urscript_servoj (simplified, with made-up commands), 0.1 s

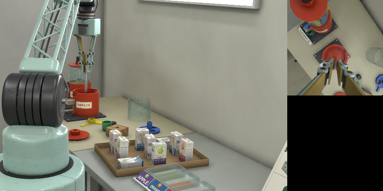R joints -26 57 47 0 76 -166, 964 445 242, 0 0 -100, 20 -98 0, 13. Torso joints 157. Base. Camera -869 -736 625, 88 41 -23, 43 -90 3
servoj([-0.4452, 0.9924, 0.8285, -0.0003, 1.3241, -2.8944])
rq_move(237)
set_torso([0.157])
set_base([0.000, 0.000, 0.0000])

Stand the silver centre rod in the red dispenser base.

servoj([-0.4452, 0.9932, 0.8312, -0.0005, 1.3207, -2.8942])
rq_move(254)
set_base([0.000, 0.000, 0.0002])
